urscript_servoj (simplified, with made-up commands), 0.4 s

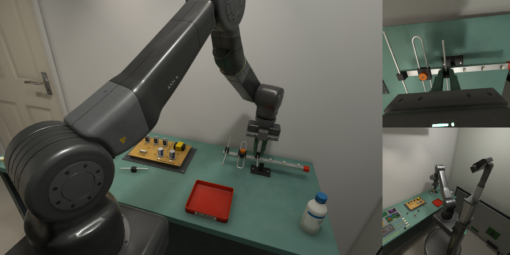R joints 24 65 63 0 53 -24, 603 -313 83, -1 0 -100, 1 -100 0, 14. Torso joints 453. Base. Camera -127 -263 549, 84 26 -47, 30 -95 3
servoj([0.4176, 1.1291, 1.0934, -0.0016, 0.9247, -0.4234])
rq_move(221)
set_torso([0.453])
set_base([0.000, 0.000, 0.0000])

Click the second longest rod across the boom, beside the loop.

servoj([0.4178, 1.1546, 1.0880, -0.0012, 0.9048, -0.4240])
rq_move(255)
